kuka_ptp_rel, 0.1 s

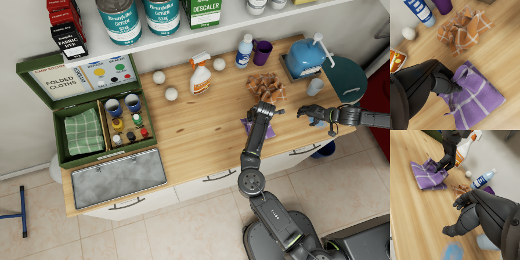R joints 96 41 -103 102 68 -44 38, 576 -85 984, 7 5 -100, 83 56 8, 52, tips 13 7 105, 17 72 105, 3 72 105, -11 73 102, -23 74 92. L joints 82 21 -81 60 75 -74 37, 645 102 944, -35 -10 -93, -94 7 34, 0, tips 13 -33 106, 19 -42 105, 7 -43 107, -10 -38 102, -23 -40 92. Torso joints 720. Base. Camera 270 540 2077, 35 -12 -93, -30 -95 1

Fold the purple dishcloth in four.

R: PTP_REL {A1 -0.06, A2 -0.01, A3 -0.03, A4 0.00, A5 -0.09, A6 0.05, A7 0.05}
R: GRIP(52.8)
L: PTP_REL {A1 0.44, A2 -1.89, A3 -0.93, A4 -3.95, A5 1.79, A6 -0.45, A7 -3.52}
L: GRIP(0.6)
